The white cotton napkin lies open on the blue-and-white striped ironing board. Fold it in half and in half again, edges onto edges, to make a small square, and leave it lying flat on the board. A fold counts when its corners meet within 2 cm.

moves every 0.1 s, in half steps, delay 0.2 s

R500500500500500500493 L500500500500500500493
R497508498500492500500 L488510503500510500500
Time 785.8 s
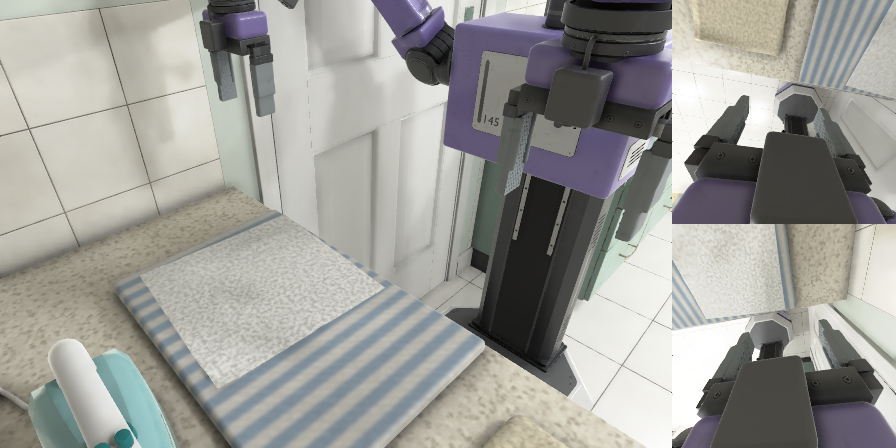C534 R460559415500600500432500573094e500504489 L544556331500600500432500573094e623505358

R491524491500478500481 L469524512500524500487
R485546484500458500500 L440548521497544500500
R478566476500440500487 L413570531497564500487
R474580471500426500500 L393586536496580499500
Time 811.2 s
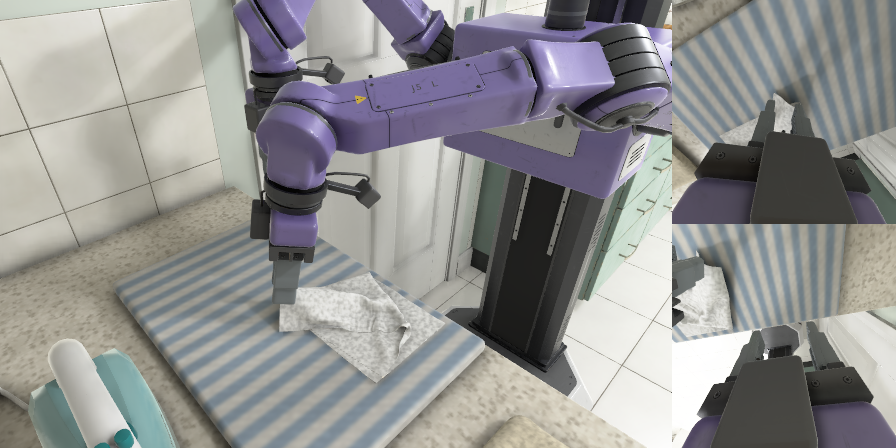C534 R475582397500600500432500573062e499509475 L476600355482598498487500599026e569540371

L506518485500404500500
L505526489500420500500
L504536491500442500500
L501544496500468500500
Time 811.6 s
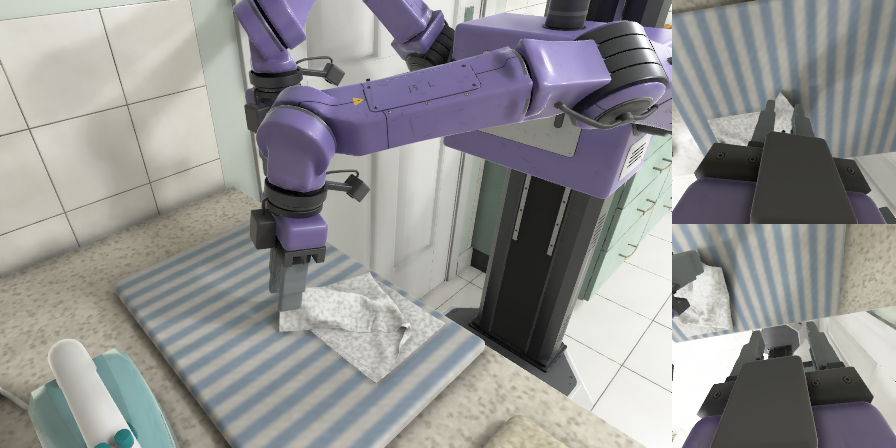C534 R475582397500600500432500573062e499509475 L477602353484598491448500585026e568540373

L500546497
L500540497
L500532500
L502524501
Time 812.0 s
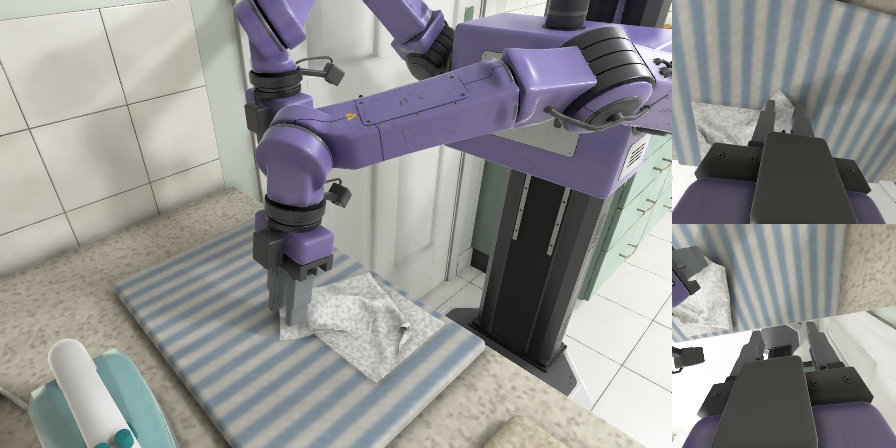C534 R475582397500600500432500573062e499509475 L477608352487598488432500573026e566542374

L502518501
hold
L500506500
hold
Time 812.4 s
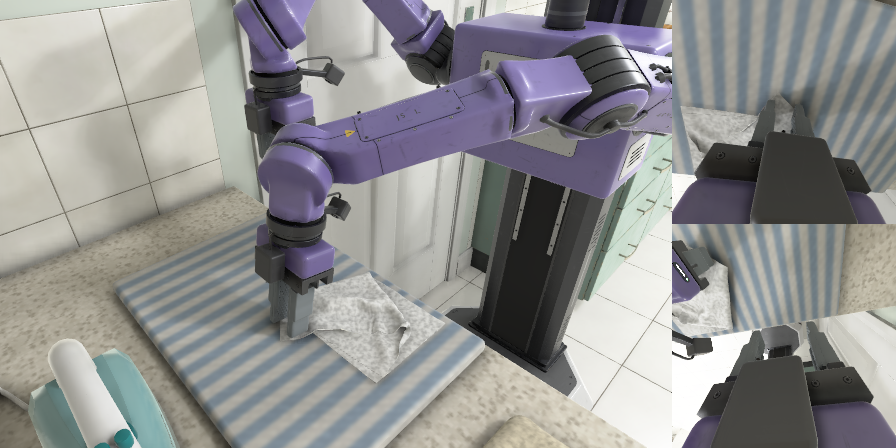C534 R475582397500600500432500573062e499509475 L477612352487598488432500573026e566543373

L500506500500500500493
L500504500
L500504500500500500495
hold
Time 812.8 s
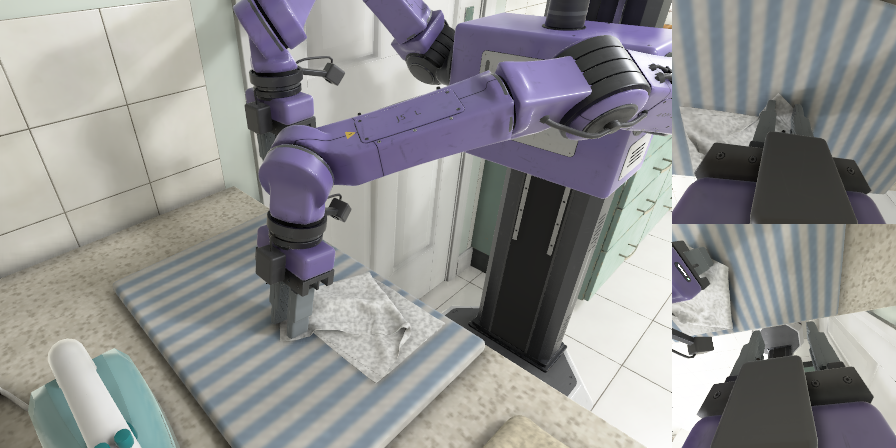C534 R475582397500600500432500573062e499509475 L477612352486598488432500573019e566543373

L499506502500500500495
L499504502
L500504500500500500497
hold
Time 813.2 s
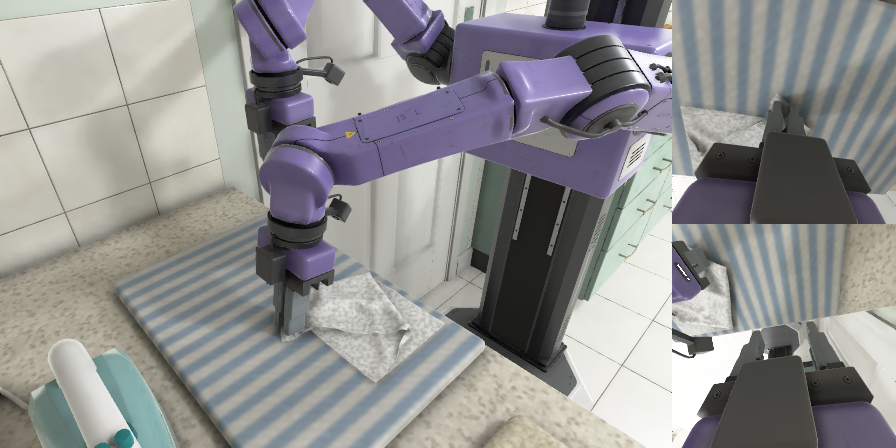C534 R475582397500600500432500573062e499509475 L477612352486598487432500573009e566543374

L500506500500500500495
L500504500
hold
hold
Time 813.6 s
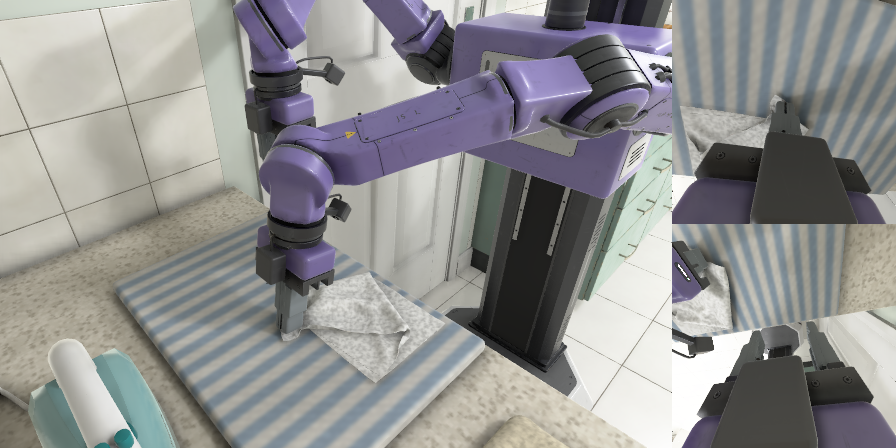C534 R475582397500600500432500573062e499509475 L477612352486598487432500573001e566543374

L502488501
L507470500501498498500
L520450493501490498500
L535436483502478497500
L553438472504466498500e539438474
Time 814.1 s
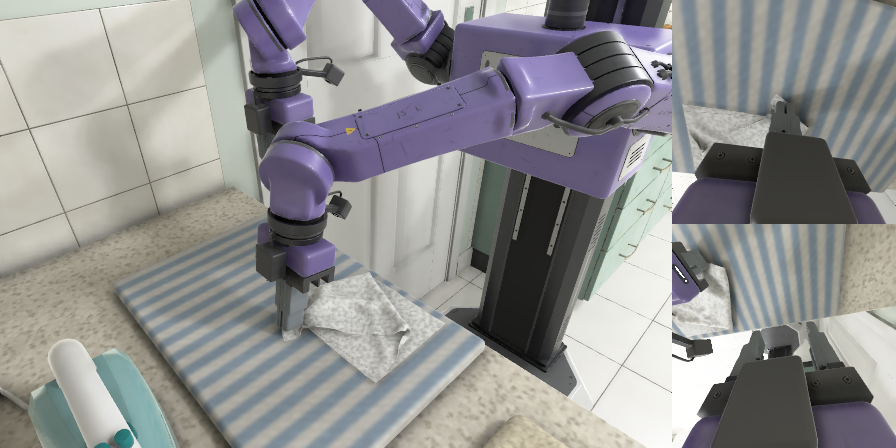C534 R475582397500600500432500573062e499509475 L478609352487598488431500572001e567541373

L566448464505458496500e544440470
L573470457505452496500e548444465
L577492455505448496500e545454469
L576516454505446496500
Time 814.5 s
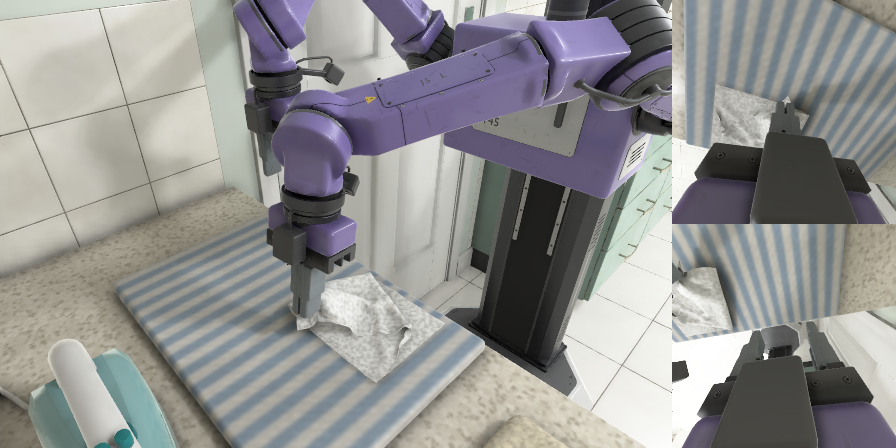C534 R475582397500600500432500573062e499509475 L487601347491599487418500558001e573532369

L569532456507448498500
L558542461507452498500
L546544467505458496500
L533538479504468498500
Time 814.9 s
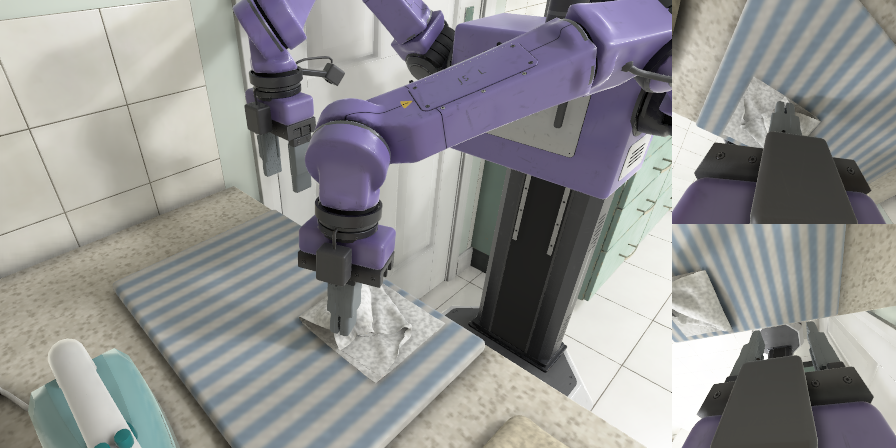C534 R475582397500600500432500573062e499509475 L498604340495599488406499533001e579527365

L519530487502478497500
L510518493501486498500
hold
hold
